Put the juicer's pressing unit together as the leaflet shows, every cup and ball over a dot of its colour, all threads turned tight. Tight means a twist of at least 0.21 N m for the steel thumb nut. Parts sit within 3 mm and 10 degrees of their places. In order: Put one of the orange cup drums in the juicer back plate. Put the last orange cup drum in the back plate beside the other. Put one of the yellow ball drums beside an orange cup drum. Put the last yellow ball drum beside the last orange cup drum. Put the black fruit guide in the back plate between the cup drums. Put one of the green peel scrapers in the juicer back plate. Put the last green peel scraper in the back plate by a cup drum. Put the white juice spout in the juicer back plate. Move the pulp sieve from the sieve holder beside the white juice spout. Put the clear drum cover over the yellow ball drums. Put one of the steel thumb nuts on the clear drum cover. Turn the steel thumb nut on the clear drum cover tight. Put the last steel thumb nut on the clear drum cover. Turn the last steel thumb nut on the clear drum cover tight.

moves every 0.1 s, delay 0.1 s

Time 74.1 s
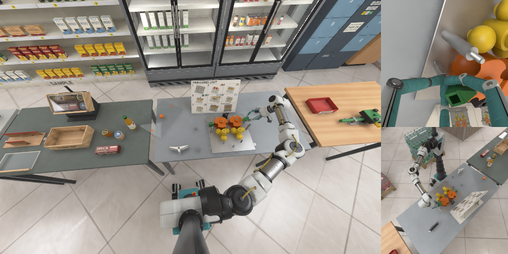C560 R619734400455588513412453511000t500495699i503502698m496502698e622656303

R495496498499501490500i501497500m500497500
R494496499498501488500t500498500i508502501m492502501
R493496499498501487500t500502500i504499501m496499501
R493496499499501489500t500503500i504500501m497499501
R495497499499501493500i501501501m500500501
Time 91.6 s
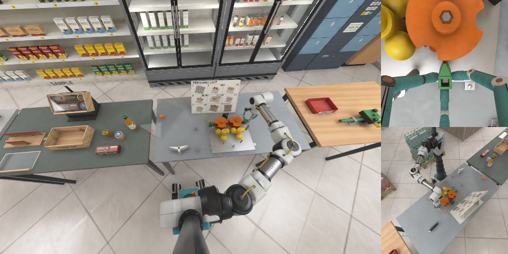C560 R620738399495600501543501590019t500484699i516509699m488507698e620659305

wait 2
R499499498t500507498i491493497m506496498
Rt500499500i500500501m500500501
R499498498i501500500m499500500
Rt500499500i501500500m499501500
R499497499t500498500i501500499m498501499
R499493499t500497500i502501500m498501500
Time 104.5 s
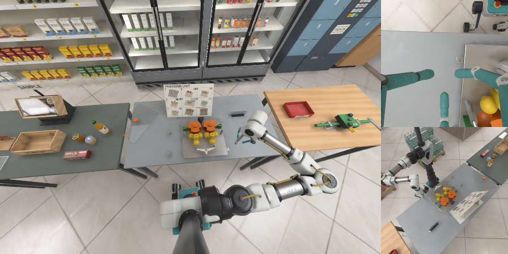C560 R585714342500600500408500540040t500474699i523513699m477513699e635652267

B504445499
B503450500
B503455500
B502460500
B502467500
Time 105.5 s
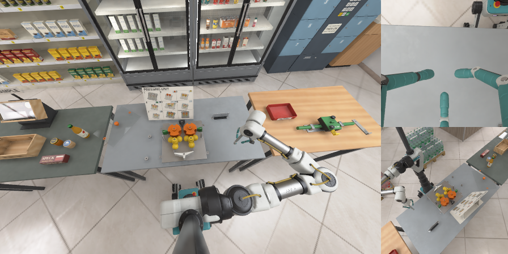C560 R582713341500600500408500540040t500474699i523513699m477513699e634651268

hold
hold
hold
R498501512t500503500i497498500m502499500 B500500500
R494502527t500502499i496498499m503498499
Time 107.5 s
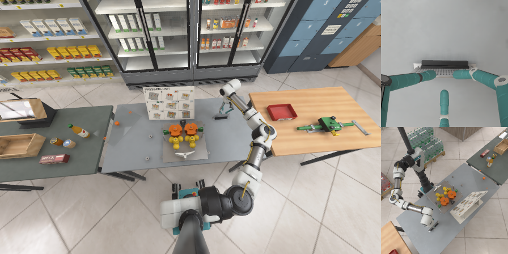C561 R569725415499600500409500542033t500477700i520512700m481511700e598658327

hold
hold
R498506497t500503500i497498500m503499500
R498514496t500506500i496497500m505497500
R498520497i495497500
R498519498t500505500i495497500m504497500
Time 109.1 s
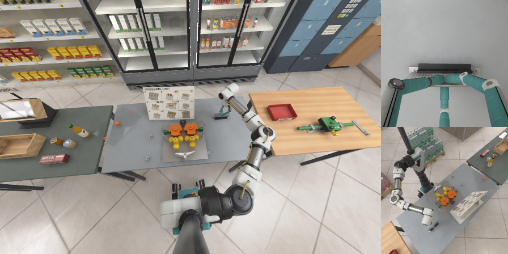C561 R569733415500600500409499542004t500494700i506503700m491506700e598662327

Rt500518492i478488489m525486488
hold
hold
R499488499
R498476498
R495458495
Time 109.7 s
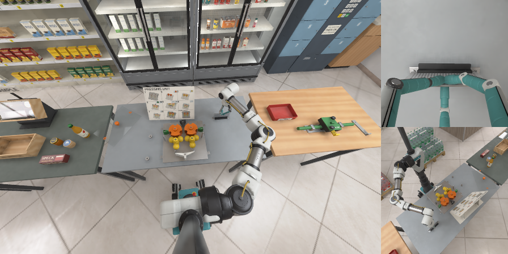C561 R569732415500600500409499542000t500495698i504502698m492505700e598662326

R490445489
R478442477499500499500e505478497
R465446464e509478494
R454458453
R448470447499500500500
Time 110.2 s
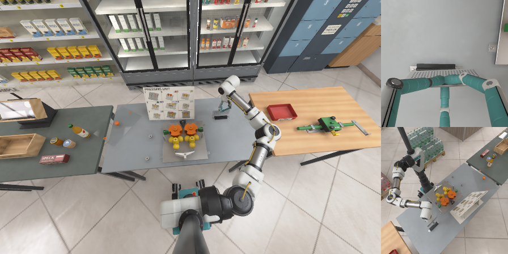C561 R560711407500600500409500542000t500495698i504502698m492505700e600654325

R445481443
R443488442498500500500
R443491441
R442493441498500501500e496498503
R443493441e493496505
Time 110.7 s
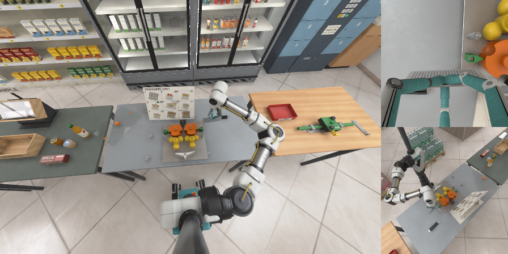C560 R537704384501600499409501542000t500495698i504502698m492505700e603652324

R443493441498500501500e489495508
R442493441e484490511
R442494441e481482512
R442494441e477483514
R443496441498500500500e472485516
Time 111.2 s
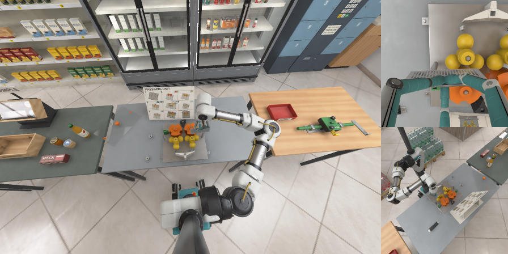C561 R512702359500600498409501542000t500496698i504502698m492505700e597648328

R444503442
R446512444
R454527452
R464539462
R478541476
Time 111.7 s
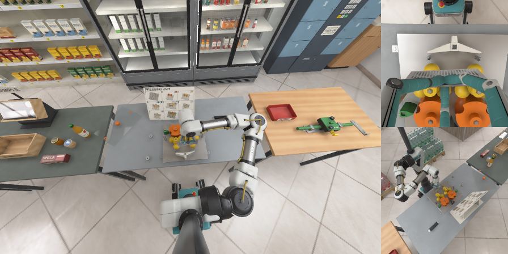C560 R490708337501600497409502542000t500496698i504502698m492505700e582646337

R489534488499499501500
R496521495
hold
hold
hold
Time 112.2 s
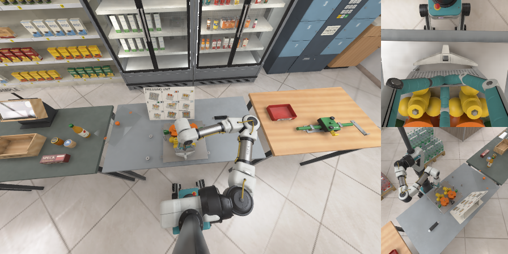C560 R486720332500600496409502541000t500496698i504502698m493505700e577654339

hold
R499499499505504502500
R499500499510506503500
R499500498509505503500
R498499498
hold
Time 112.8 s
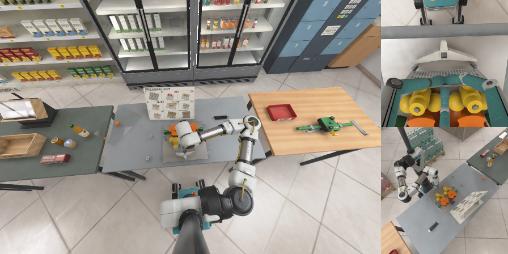C560 R486720333497600504411495546000t500496698i504502698m493505700e578654339

hold
hold
hold
R500501499501501502500
R501503498501501504500
R502504498
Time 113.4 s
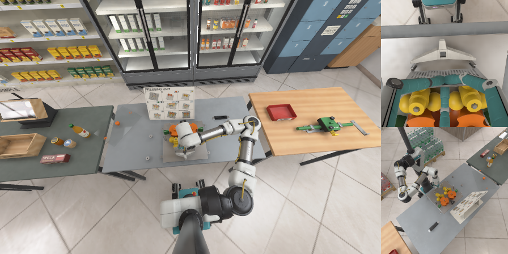C560 R486720333496600505412494546000t500496698i504502698m493505700e579654338

R501503498500500503500
R499503500
R499503500
R501502501
R502502500
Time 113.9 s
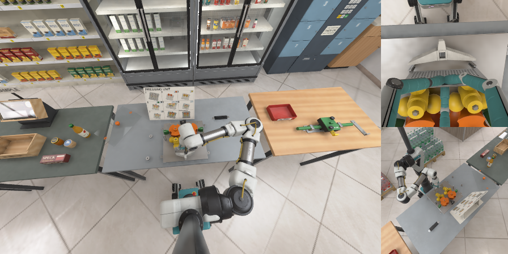C560 R486722333492600505412491547000t500496698i504502698m493505700e582657337

R501501499500500499500
R499501499500500498500
R498500498
R498501497501500498500
R497501497501500497500
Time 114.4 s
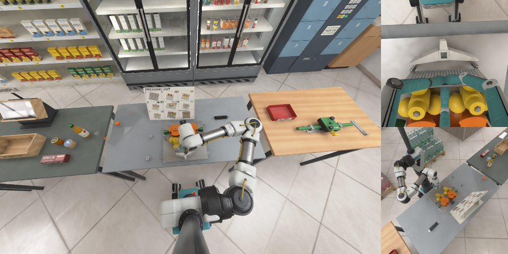C560 R487723333494600505412492547000t500496698i504502698m493505700e582657337

R496501498
R496500499500500498500
hold
hold
hold
R499499499
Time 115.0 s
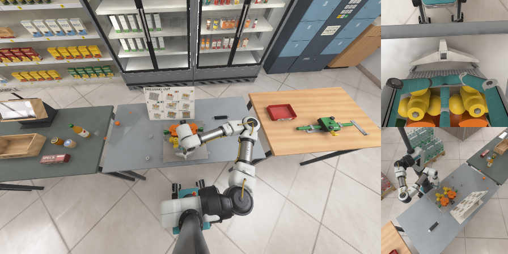C560 R486724333497600506412494547000t500496698i504502698m493505700e579657338

R499500499
hold
R499500499
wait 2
R499506499
R499512499500500499500
R499518499
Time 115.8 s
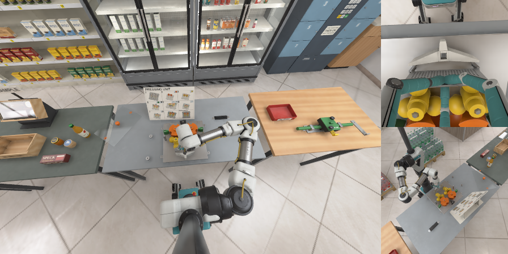C560 R486725333497600506412494547000t500496698i504502698m493505700e579657338

R498519499
R498519499
R499516499
R499510499
hold
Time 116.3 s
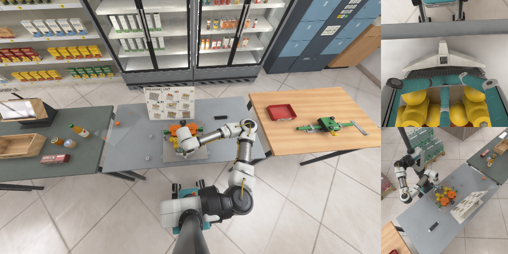C560 R486733333498600505412495547000t500496698i504502698m493505700e578663338

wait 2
Rt500508497i489494495m512493495
Rt500500501i500500501m500500501
Rt500499500i501500500m499500500
R499499499t500499500i501501500m499501500
R499498499t500498499i501501499m499501499
R499494499t500498499i502501499m498501499
R499485499t500490500i508505500m493504499
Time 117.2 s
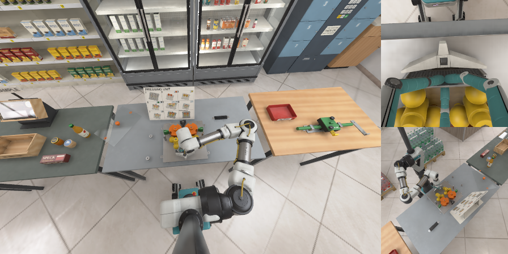C560 R486734333497600506412495547005t500493699i507503699m490507700e578663338

R499475499498500499500t500485501i513508501m489506500
R499464499497500498500t500481501i516510501m486507500
R498457500496500498500t500482501i516510501m485508501
R499459499i511507500m490505500
R499467499497500499500t500494500
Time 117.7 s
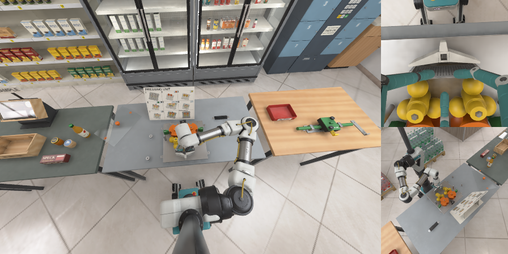C560 R486723333499600503412498547044t500471699i524514699m475515700e577657339

R499479499
hold
hold
hold
hold
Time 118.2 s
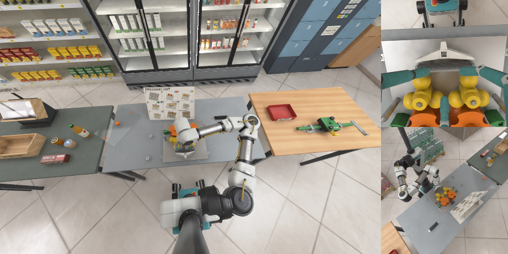C560 R486715333500600500412500547057t500465699i530517699m470517699e577651339

B500502500
B500507500
B501514500
B501523500
B501531499
B501537499
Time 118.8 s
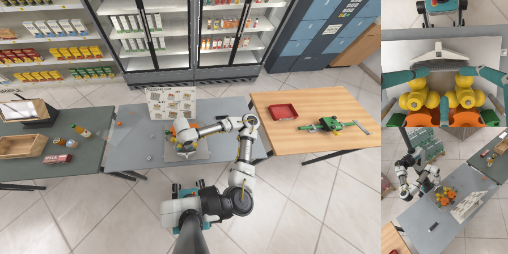C561 R483715333499600500412499547057t500465699i530517699m470517699e572651339

B502543499
B502549499
B502554499
B503558500
B503562499
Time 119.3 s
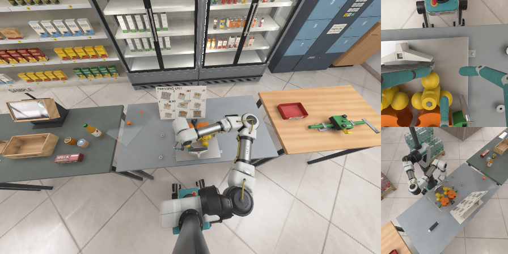C561 R483715333500600500412500547057t500465699i530517699m470517699e573651339

B503566499
B503568499
B503570499
B503571499
B503571499
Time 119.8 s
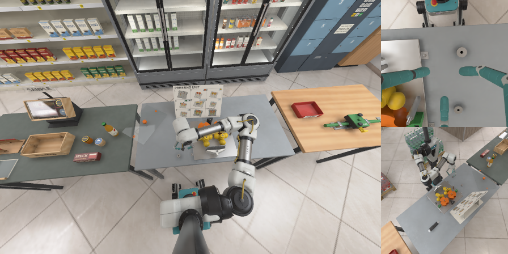C560 R484715333500600500412500547057t500465699i530517699m470517699e574651339

B503569499
B503567499
B503565499
B502562499
B502558499
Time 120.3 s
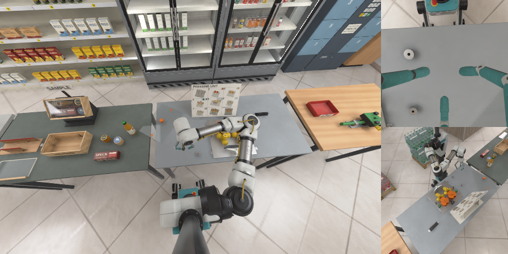C560 R486715333500600500412500547057t500465699i530517699m470517699e577651339

B502553499
B502547500
B502541500
B502535499
B501528499
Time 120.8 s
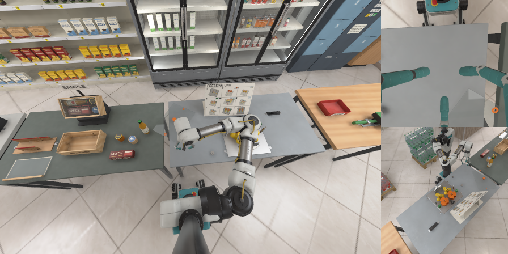C560 R487715333500600500412500547057t500465699i530517699m470517699e579652339

B501520500
B501513500
hold
hold
hold
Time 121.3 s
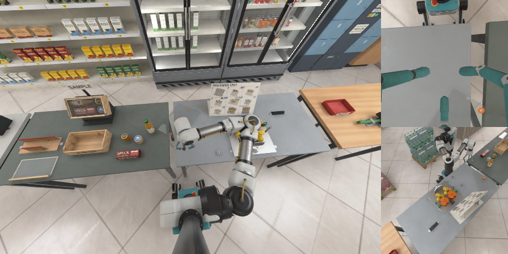C560 R488715333500600500412500547057t500465699i530517699m470517699e580652339

hold
hold
hold
hold
hold
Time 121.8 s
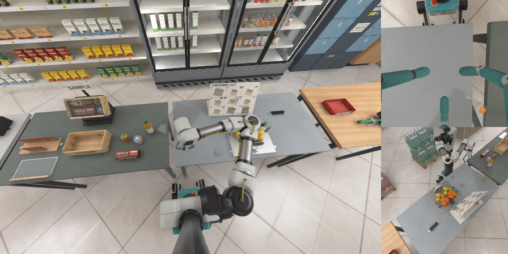C560 R486715333499600500412499547057t500465699i530517699m470517699e577652339

hold
hold
R496502512500505500500
R493505527500510500500
R489510547500517500500
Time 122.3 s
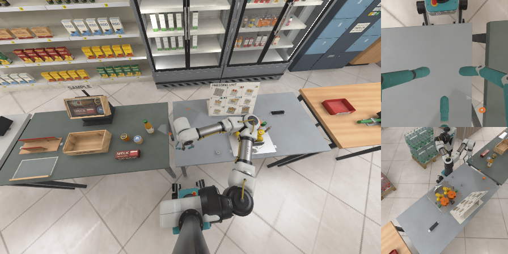C560 R485715334500600500412500548057t500465699i530517699m470517699e576652339

R486514563500522500500
R484516574500526500500
R484518579501528500500
R483518581501528500500e470508507
R483518581502529500500e463505508
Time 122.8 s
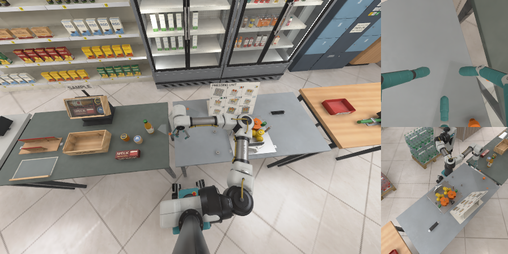C560 R480721361500600499432501573057t500465699i530517699m470517699e569656341

R483517581502529499500e457504507
R483517581502529500500e448506507
R483518576502527500500e444507504
R485519568502524500500e441508501
R489521548502518500500e452510499
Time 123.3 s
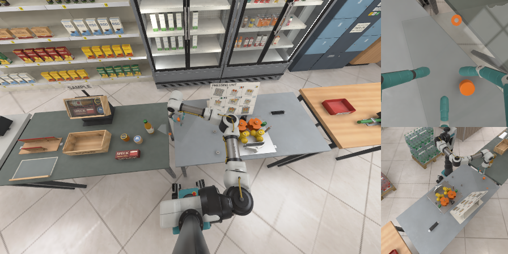C561 R474729396500600499468501595057t500465699i530517699m470517699e549658344

R494521528502511500500e470509498
R497515512502506500500e486508498
R499507504
hold
hold
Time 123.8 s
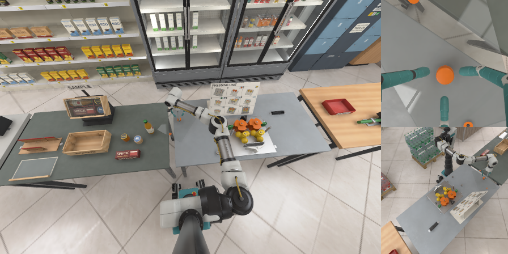C561 R472737409500600500485500599057t500465699i530517699m470517699e537661344

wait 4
R499498498
hold
hold
R499499498
hold
hold
R499506499t500505500i496498500m504498500
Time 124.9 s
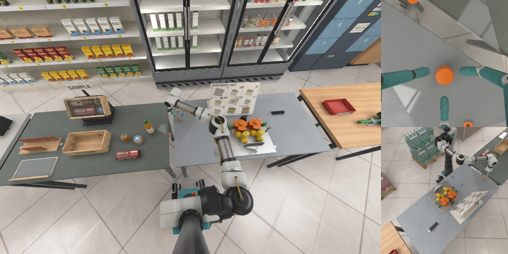C561 R471737409500600500485500599057t500465699i530517699m470517699e537661344

R499513499
R499517499t500505500i496498500m504498500
R499516499t500505500i496497500m504497500
R500510499t500505500i496497500m504497500
R500505499t500505500i496497500m504497500
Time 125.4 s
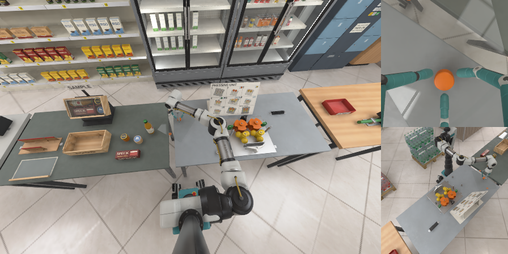C561 R471743409500600500485500599044t500473699i525514699m475514699e536664343

Rt500505500i496498500m504498500
Rt500505500i496498500m504498500
Rt500505500i496498500m504498500
Rt500499500i496498500m504498500
Rt500499500i496498500m501500500
Rt500507498i493496498m508496498
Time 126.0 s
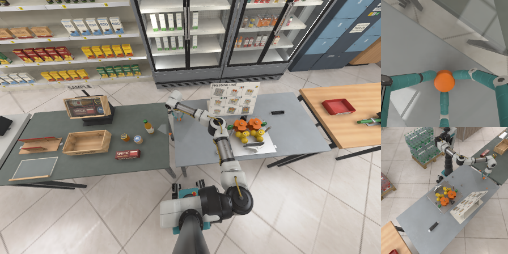C561 R471744409500600500485500599032t500477700i519511700m480511700e536665343

Rt500519494i480489492m521488492
Rt500522493i476486490m526485490
Ri476486490m525486490
Rt500519494
hold
R499497499
R499488499
R500476498500501500500
R502457496500502500500t500521493i473484488m529484488
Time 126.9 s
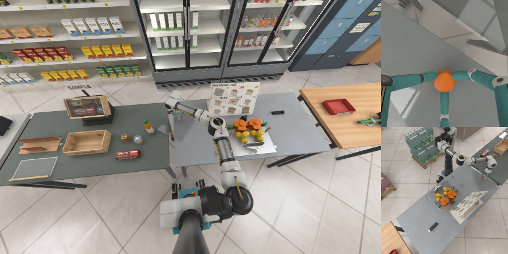C561 R471742409500600500486500599028t500480699i517510699m481511699e536664343

R507442493500504500500t500524491i469483486m532481485e512472503
R515432488500507500500t500526490i466481484m534479483e525468502
R527432480500509500500e539468502
R541444471500510500500i466481484e556476499
R553458464499511500500t500525491m535479483e568484494
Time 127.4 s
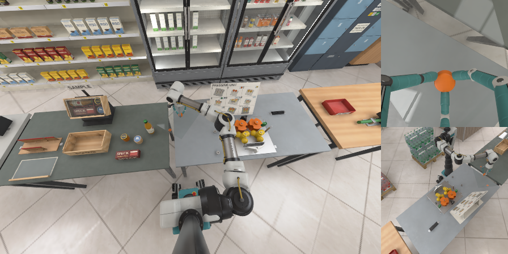C561 R478718405500600501494499600028t500481698i517510699m482512699e546654344

R562474460499512500500e575494488
R567485460499513500500e577498482
R571493463499514499500e575501477
R573496468499514499500e572502472
R575496474499513499500e568502468
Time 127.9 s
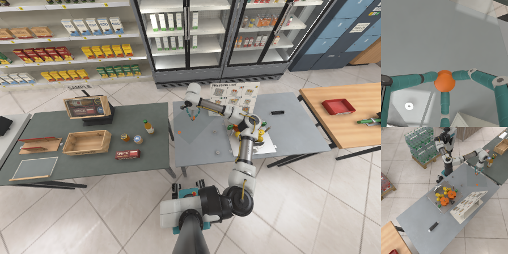C561 R505710389500600501513499599028t500481698i517510699m482512699e577650339

R576495478499513500500i465482484e565502464
R577496481499513500500e561502461
R577496484499513500500e556503459
R577495487499513499500e549501459
R578495489500513499500e546499456
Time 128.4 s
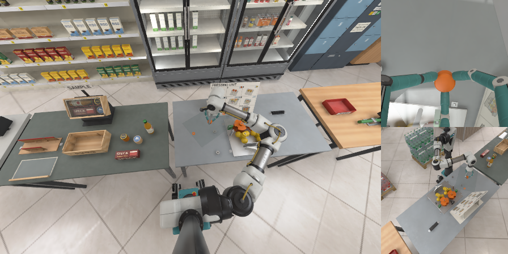C561 R538709381499600500532500595028t500481698i517511699m482512699e604650323

R578495491500513499500
R579496492500513499500
R579496492500513499500
R579495493500513499500
R578494493500513500500
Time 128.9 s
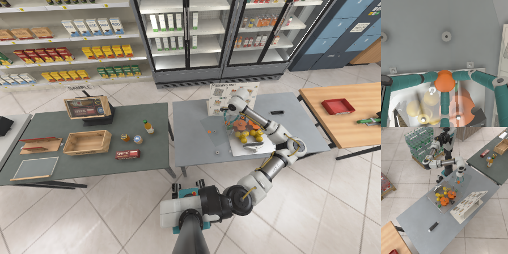C561 R572710378500600500550500587028t500481698i517511699m482512699e621652304

R578494494500514500500
R579495494500513499500
R578496494500513499500
R573497494500512499500
R563499494500511499500i465483484
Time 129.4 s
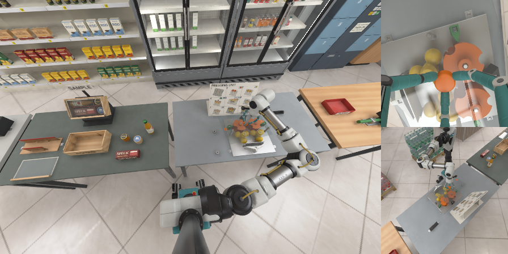C560 R606709376500600500566500575028t500481698i517511699m482512699e630652289

R544506495500508499500
R526510497500505499500
R511509498
Rm535480483
hold
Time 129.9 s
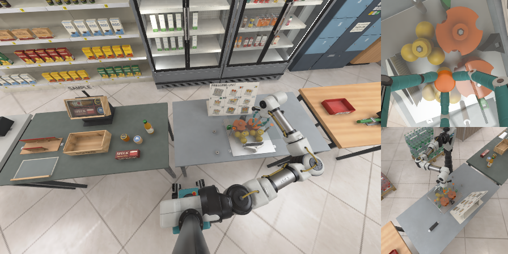C560 R621712375500600500573500569028t500481698i516511699m482512699e632653284

hold
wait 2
Rt500524492i465482483m536480483
R498496499
hold
hold
